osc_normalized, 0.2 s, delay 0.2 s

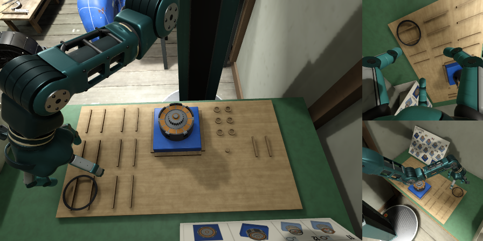R 587 -178 1003, -1 0 -100, -83 56 1, 99, tips 0 -58 152, 50 29 152, -50 29 153. Base. Camera 645 93 1450, -45 -12 -89, -24 97 -1

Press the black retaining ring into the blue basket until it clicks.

[0.092, -0.074, -0.013, 0.000, 0.000, 0.000, -0.34, 0.000, 0.000, 0.000, 0.000, 0.000, 0.000, 0.000, 0.000, 0.000, 0.000, 0.000, 0.000]
